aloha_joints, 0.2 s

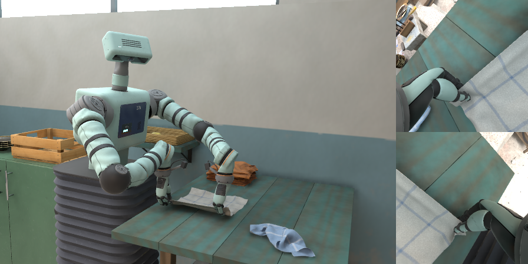R joints 51 37 -69 129 95 -121 -128, 301 -50 826, 8 61 -79, -10 -78 -62, 0, tips 11 33 106, 18 41 105, 3 42 107. L joints 78 6 -66 49 98 -92 -3, 511 -52 826, -2 50 -87, -5 87 50, 0, tips 12 -33 106, 19 -42 106, 2 -43 107. Torso joints 250. Base. Camera 926 -1256 1324, -39 91 -16, 92 40 3
[1.362, 0.101, -1.149, 0.863, 1.712, -1.606, -0.056, 0.00, 0.012, -0.033, 0.106, 0.019, -0.042, 0.106, 0.002, -0.043, 0.107, 0.888, 0.653, -1.202, 2.246, 1.663, -2.111, -2.230, 0.00, 0.011, 0.033, 0.106, 0.018, 0.041, 0.105, 0.003, 0.042, 0.107, 0.250, 0.000, 0.000, 0.000]

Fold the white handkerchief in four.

[1.361, 0.104, -1.149, 0.868, 1.712, -1.608, -0.054, 0.00, 0.014, -0.048, 0.101, 0.017, -0.034, 0.103, 0.003, -0.037, 0.104, 0.889, 0.648, -1.204, 2.241, 1.662, -2.111, -2.229, 0.00, 0.013, 0.048, 0.102, 0.017, 0.033, 0.101, 0.004, 0.037, 0.104, 0.250, 0.000, 0.000, 0.000]
